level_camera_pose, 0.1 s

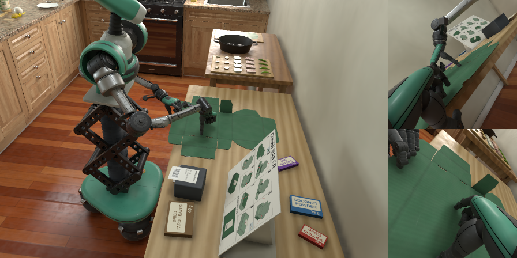R 105 923 1346, 2 100 1, 29 -1 96, 74, tips 15 -15 122, 15 104 124, 6 44 74, -10 40 66, -22 39 60. L -49 940 1453, 44 78 -45, -54 62 56, 34, tips 16 -13 110, 15 -80 111, 6 -44 75, -10 -40 66, -21 -39 60. Base. Camera 935, 3 57 82, 100 -5 0
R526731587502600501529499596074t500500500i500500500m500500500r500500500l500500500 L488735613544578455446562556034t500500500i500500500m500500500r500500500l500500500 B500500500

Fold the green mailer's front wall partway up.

R526734586501600499529500596059t497508501i501487504r501500500l500499500 L491733613543578456445562556034
